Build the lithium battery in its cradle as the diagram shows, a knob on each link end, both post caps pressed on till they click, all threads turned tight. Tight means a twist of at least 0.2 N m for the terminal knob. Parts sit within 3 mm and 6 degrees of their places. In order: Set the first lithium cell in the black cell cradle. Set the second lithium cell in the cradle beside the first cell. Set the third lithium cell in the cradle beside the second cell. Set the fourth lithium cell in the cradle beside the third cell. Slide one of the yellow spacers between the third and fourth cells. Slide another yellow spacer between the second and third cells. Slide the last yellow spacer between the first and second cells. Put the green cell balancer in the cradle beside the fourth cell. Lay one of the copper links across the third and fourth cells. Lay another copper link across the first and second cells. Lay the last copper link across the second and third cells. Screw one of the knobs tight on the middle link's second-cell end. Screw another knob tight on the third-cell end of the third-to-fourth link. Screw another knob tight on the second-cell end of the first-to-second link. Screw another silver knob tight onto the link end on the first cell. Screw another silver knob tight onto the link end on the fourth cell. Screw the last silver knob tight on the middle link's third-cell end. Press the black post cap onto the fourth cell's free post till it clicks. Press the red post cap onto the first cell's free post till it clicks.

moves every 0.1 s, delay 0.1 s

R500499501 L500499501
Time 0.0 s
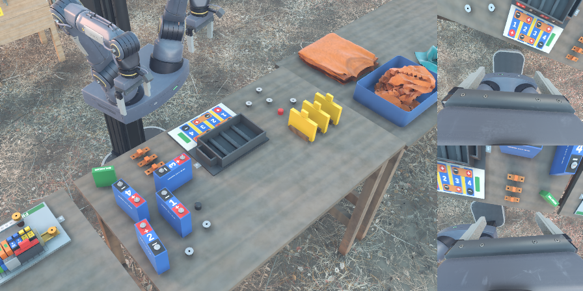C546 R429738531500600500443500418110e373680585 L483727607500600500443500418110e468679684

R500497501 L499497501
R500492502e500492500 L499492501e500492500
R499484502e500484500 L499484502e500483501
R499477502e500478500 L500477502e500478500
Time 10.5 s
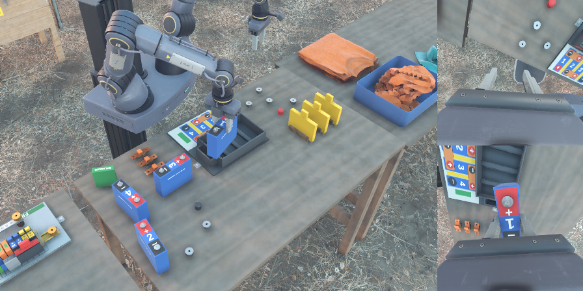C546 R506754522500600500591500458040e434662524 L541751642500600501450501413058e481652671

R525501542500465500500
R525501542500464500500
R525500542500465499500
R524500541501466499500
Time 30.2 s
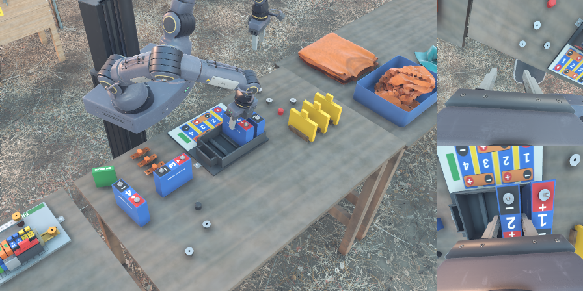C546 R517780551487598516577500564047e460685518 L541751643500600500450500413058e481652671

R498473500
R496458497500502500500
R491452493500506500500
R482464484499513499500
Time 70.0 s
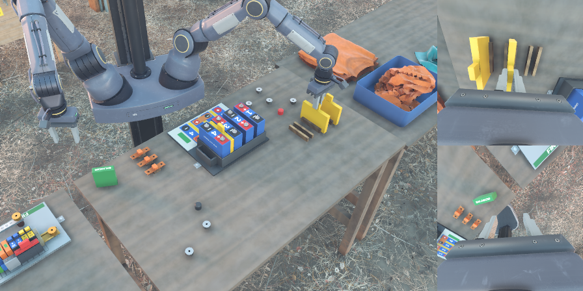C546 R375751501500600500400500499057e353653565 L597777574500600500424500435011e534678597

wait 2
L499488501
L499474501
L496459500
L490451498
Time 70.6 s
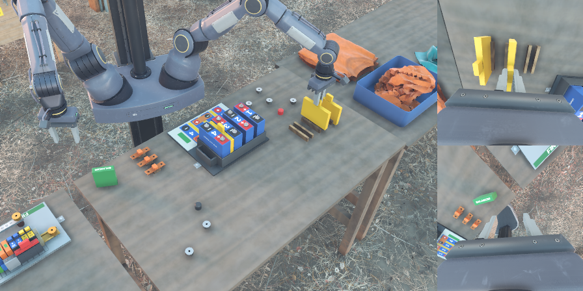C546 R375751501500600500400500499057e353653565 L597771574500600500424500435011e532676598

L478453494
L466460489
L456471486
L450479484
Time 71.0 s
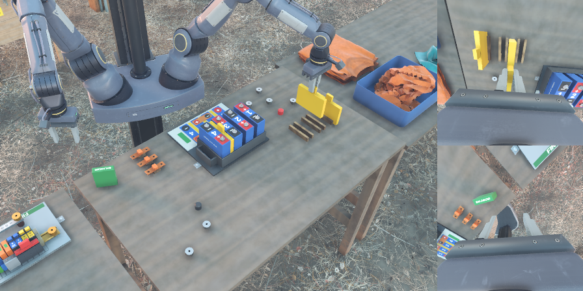C546 R375751501500600500400500499057e353653565 L587753570501600500424500435011e523666602

L448485484
L447486484
L447486484
L448486483
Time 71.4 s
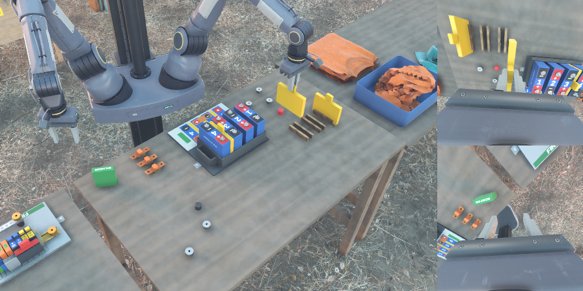C546 R375751501500600500400500499057e353653565 L565746564501600500424501435011e511657609

L448487483
L447486483
L448486484
L448486484
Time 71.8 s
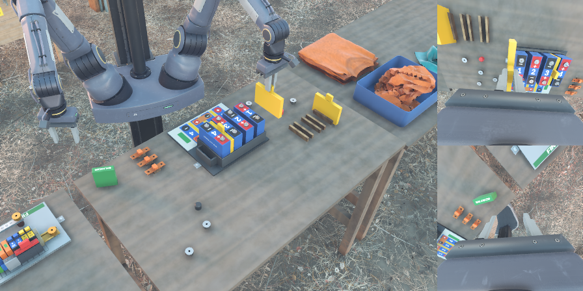C546 R375751501500600500400500499057e353653565 L543741556501600500424501435011e504653617

L448487484
L449489484
L451500485
L459513487
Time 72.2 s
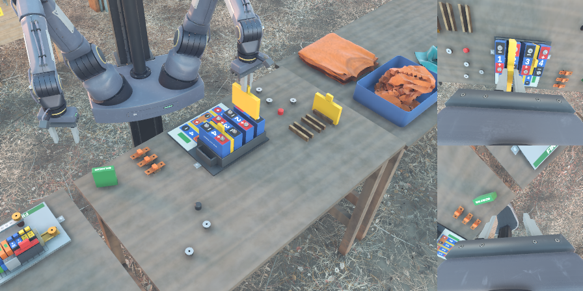C546 R375751501500600500400500499057e353653565 L522736549501600500424501435011e501652620

L473522492
L488522497
L498513501
hold
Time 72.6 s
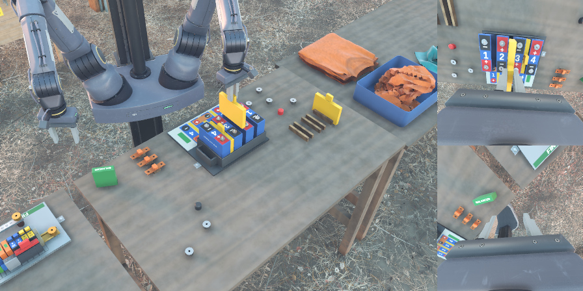C546 R375751500500600500400500499057e353653565 L512745546500600500424500435011e501652616

hold
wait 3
L500500501
L501500501
hold
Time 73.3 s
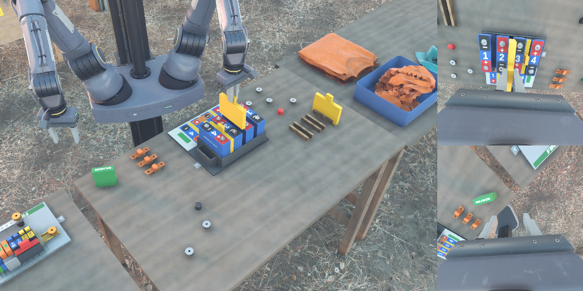C546 R375751501500600500400500499057e353653565 L512745546500600500424500435011e501652616

hold
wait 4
L500506501
L500512501500501500500
L500519501
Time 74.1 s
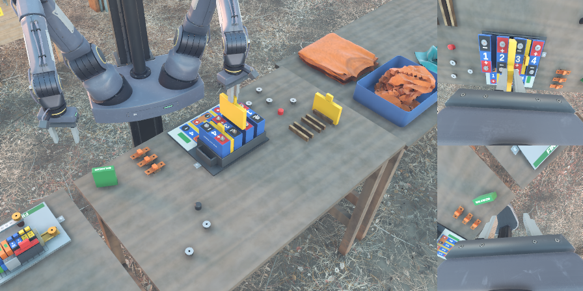C546 R375751501500600500400500499057e353653565 L513746546500600500424500435011e501652615

L500523501
L500530501
L500535501
L500537502
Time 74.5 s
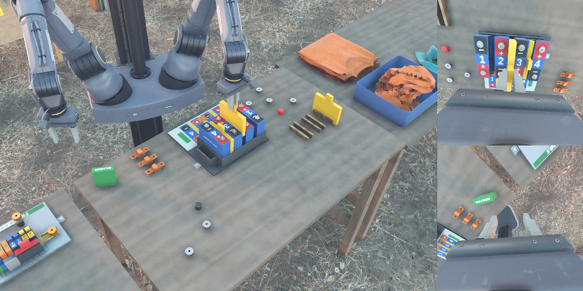C546 R375751501500600500400500499057e353653565 L513756546500600500423500436011e502653610

L500533501
L500525501
L499516501
L499507502
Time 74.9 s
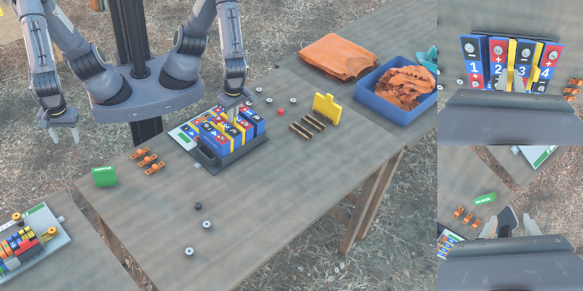C546 R375751501500600500400500499057e353653565 L513770546500600500423500436011e504655600

hold
hold
hold
L500501501500500500513
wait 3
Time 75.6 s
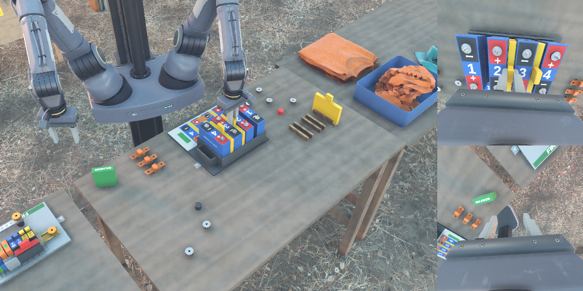C546 R375751501500600500400500499057e353653565 L513772546500600500423500436011e504656599

hold
hold
hold
hold
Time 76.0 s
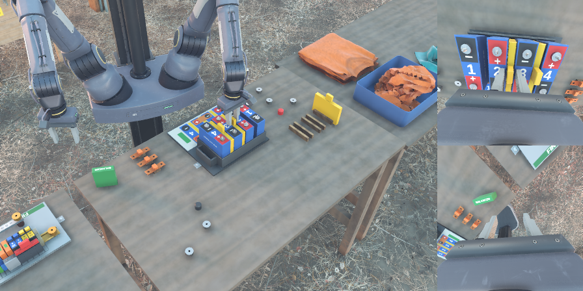C546 R375751500500600500400500499057e353653565 L513772546500600500423500436024e504656599

hold
hold
hold
hold
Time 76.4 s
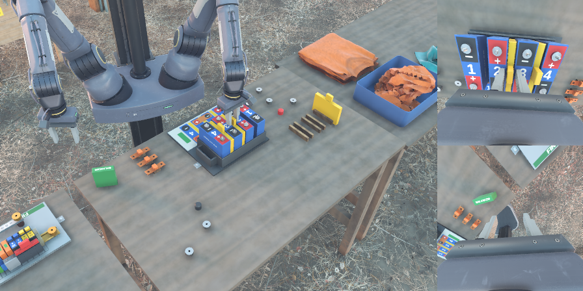C546 R375751501500600500400500499057e353653565 L513772546500600500423500436024e504656599

L500487501
L502475502
L512466505
L524466511
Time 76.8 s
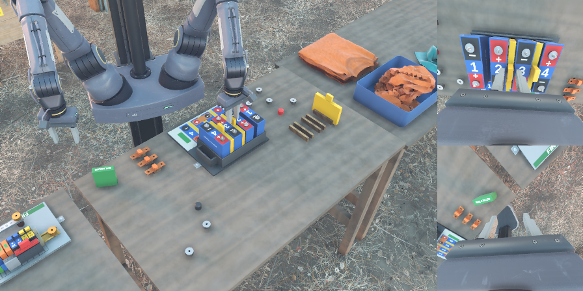C546 R375751500500600500400500499057e353653565 L513767546500600500423500436024e504655603

L538479516
L547495520500500500503
L552505522
L553506522
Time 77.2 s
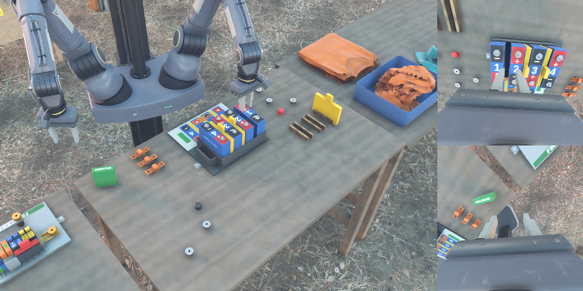C546 R375751501500600500400500499057e353653565 L527759552500600500423500436024e505654611

L552505522
L552505522
L552505523
L552505522
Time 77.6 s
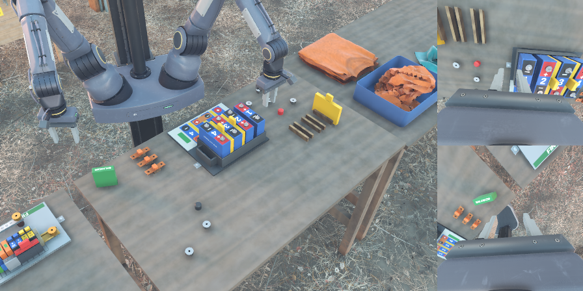C546 R375751501500600500400500499057e353653565 L550761561500600500423500436027e510656610

L552505522
L553505522500499500503
L552505522
L553505522
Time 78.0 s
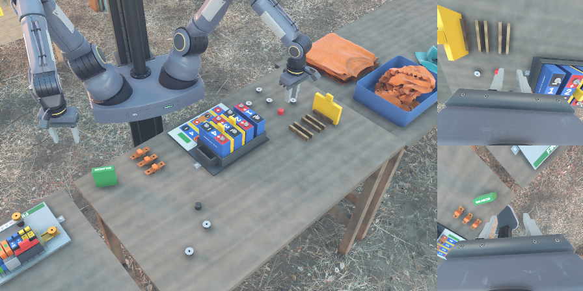C546 R375751501500600500400500499057e353653565 L572763569499600500424500436027e518661606

L551505522
L551505522500500499504
L551505522
L549505520
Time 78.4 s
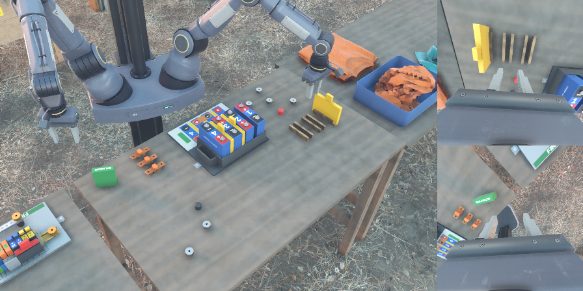C546 R375751501500600500400500499057e353653565 L597766580499600500424500435031e532674603

L539503517
L528502512
L513502506
L504504502
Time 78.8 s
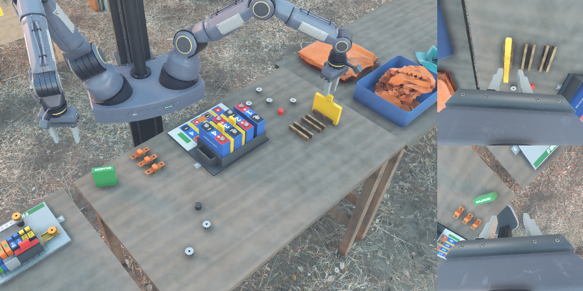C546 R375751501500600500400500499057e353653565 L611768585499600500424499435031e539683603

hold
hold
hold
hold
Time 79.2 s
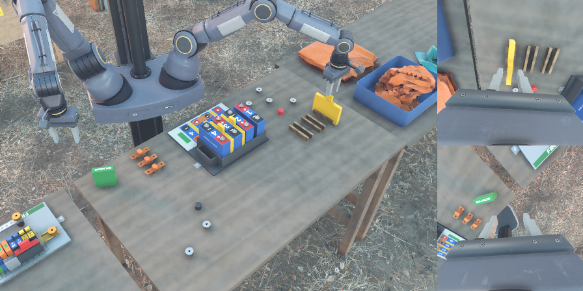C546 R375751501500600500400500499057e353653565 L612769586500600500424500435031e540684603

hold
hold
L498498500
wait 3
L498508502
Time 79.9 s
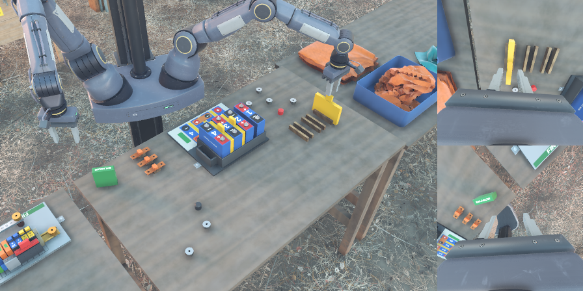C546 R375751501500600500400500499057e353653565 L612769585500600500424500435031e540684603

L497517503
L497520502
L498517501
L499510501
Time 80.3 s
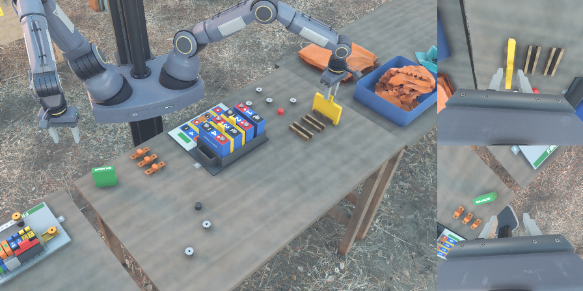C546 R375751501500600500400500499057e353653565 L611775586500600500424500435031e541686603

L499504501
hold
L499499500500500500469
L499498500
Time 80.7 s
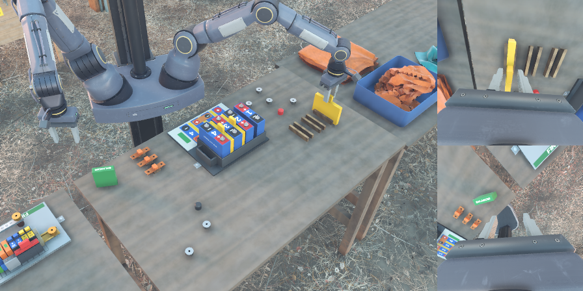C546 R375751501500600500400500499057e353653565 L611778586500600500424500435031e542687603

hold
hold
hold
L499499501
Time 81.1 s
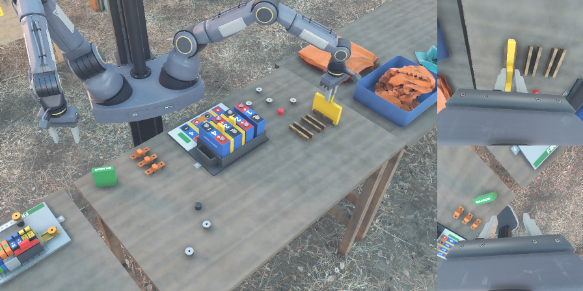C546 R375751501500600500400500499057e353653565 L611777586500600500424500435012e542687602

hold
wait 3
L499487501
L498474501
L494459499
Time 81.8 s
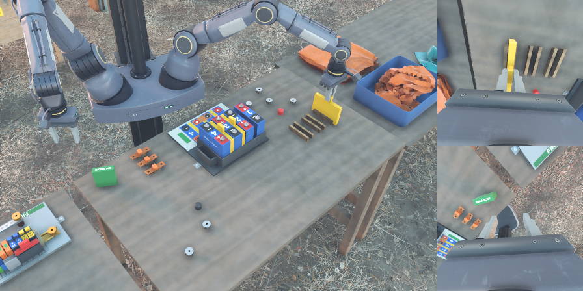C546 R375751501500600500400500499057e353653565 L611776586499600500424500435011e541686603

L488453497
L474456491
L461466487
L451476484
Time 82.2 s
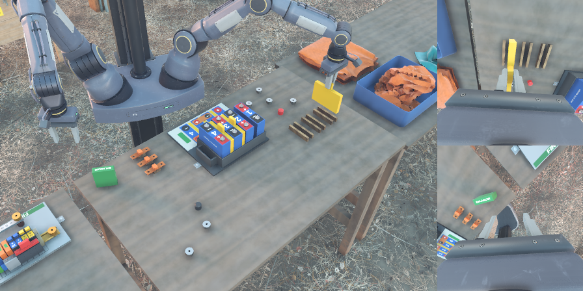C546 R375751501500600500400500499057e353653565 L606759584500600500424500435011e534676604

L448483483
L447486482
L448487483
L449487483
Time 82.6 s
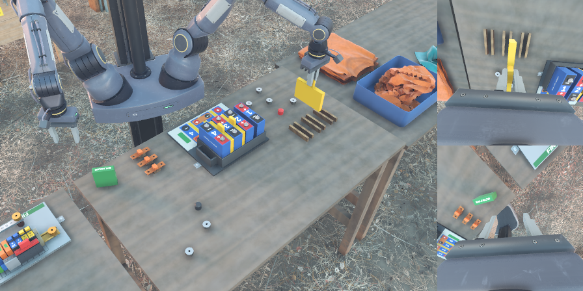C546 R375751501500600500400500499057e353653565 L585751577500600500424500435011e520663608

L448487483
L448486482
L447486482
L449487483
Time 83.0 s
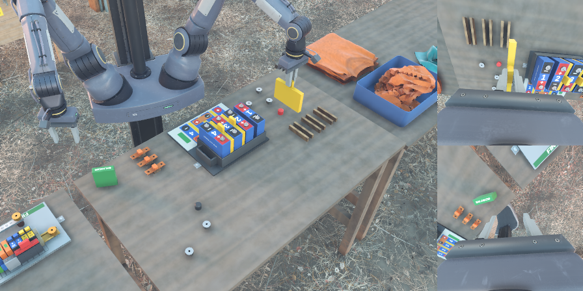C546 R375751501500600500400500499057e353653565 L564746569500600500424500435011e509655616

L448487482
L448486482
L449488483
L449494483
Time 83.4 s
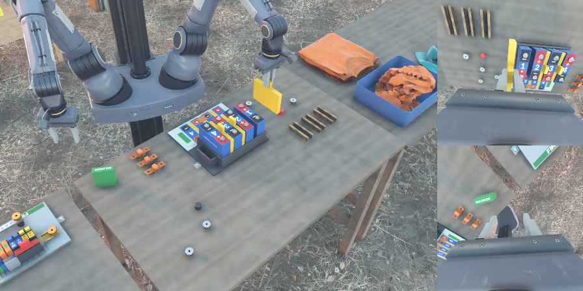C546 R375751501500600500400500499057e353653565 L542741562500600500424500435011e503652623

L454502485
L470512490
L486518496
L496514500
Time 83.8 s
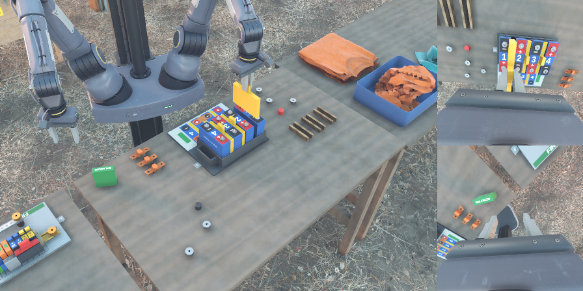C546 R375751501500600500400500499057e354653565 L524741556500600501424501435011e501652624

hold
hold
hold
hold
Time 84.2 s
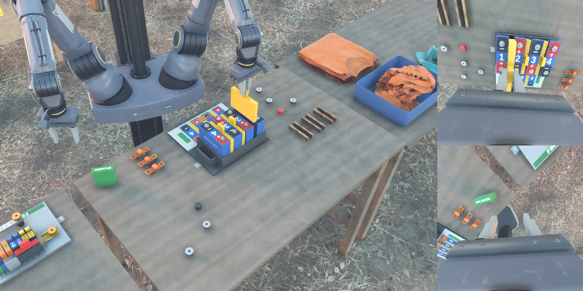C546 R375751501500600500400500499057e353653565 L523745555500600500424500435011e502652622

hold
hold
L501500501
hold
L500499501
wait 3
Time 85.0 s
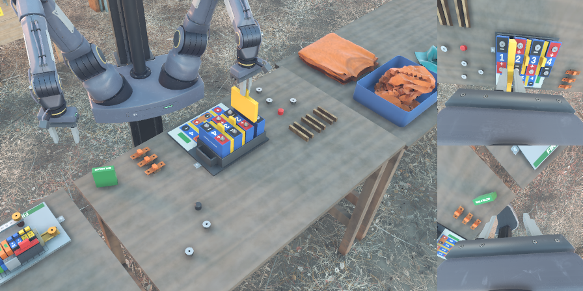C546 R375751501500600500400500499057e353653565 L524745555500600500424500435011e502652622

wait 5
L500505501
L500512501499501499500
L500519501
L500524501500500500500
L501531501
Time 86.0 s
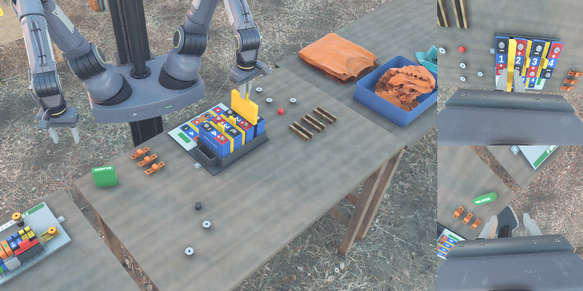C546 R375751501500600500400500499057e353653565 L524750555501600499423500436011e502652621

L500536501
L500536501
L500532502
L499525502
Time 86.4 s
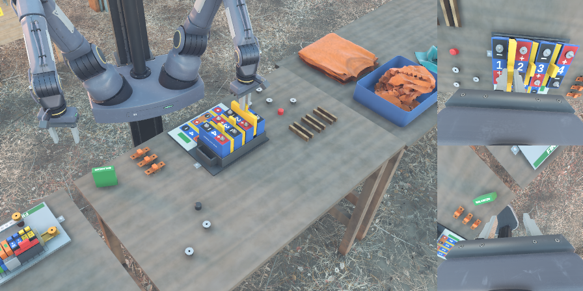C546 R375751501500600500400500499057e353653565 L524766555500600500423500436011e507655609

L499515501
L500507501
L500502501
hold
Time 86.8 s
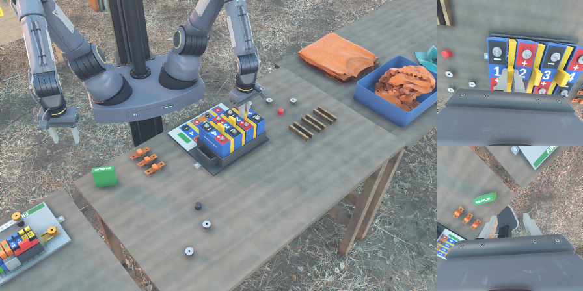C546 R375751501500600500400500499057e353653565 L524772555500600500423500436011e508656606

hold
L500500501500500500513
hold
hold
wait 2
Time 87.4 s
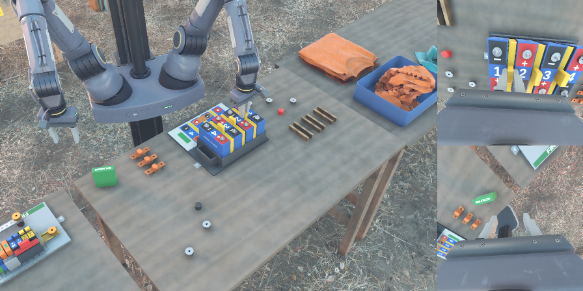C546 R375751501500600500400500499057e353653565 L524772555500600500423500436015e508656606

hold
hold
hold
hold
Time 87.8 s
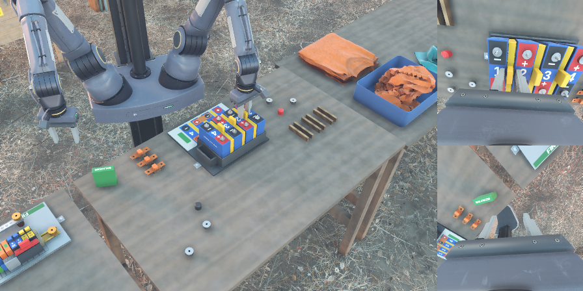C546 R375751501500600500400500499057e353653565 L524772555500600500424500436024e508656606

hold
hold
R508508499500499499507 L499487501
R518517498500497499519 L501474502499500500503
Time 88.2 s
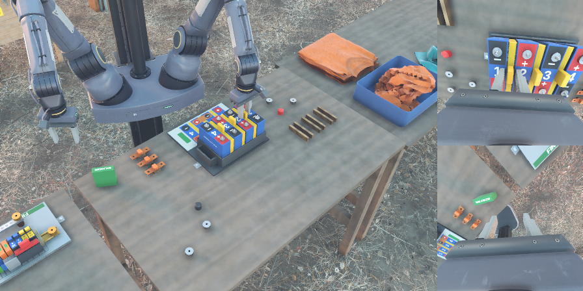C546 R375751500500600500400500499057e353653565 L524772555500600500424500436024e508656606

R528528496500495500500 L512463505
R535535494500493500530 L525462510500500500509
R539539493500492500500 L540472516
R537537494500493500518 L549487521500500500514
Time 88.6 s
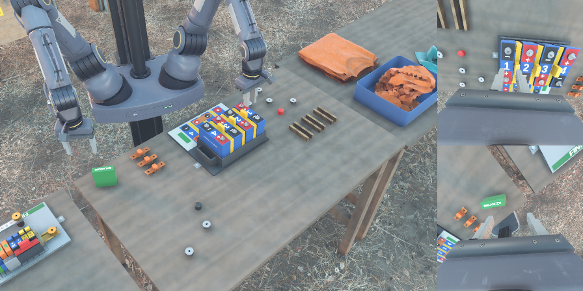C546 R388764498500600500400500491081e358655554 L531757558500600499423500436032e505653616

R529529496499494500500 L554494523
R521521497499495500500 L555495524500500500505
R511512499 L554495523
R503507500 L554495522501500499506
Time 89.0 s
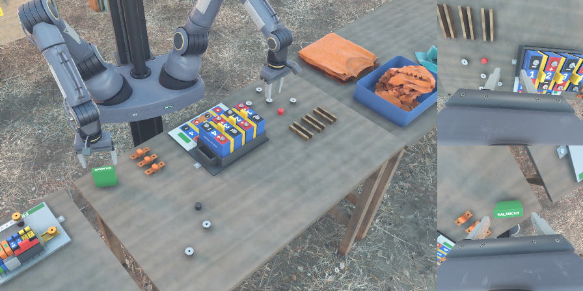C546 R399776496499600500401500483092e367660541 L554755567499600499423499436044e507654617

L553494522
L554494523500500499506
L553495522
L551495521
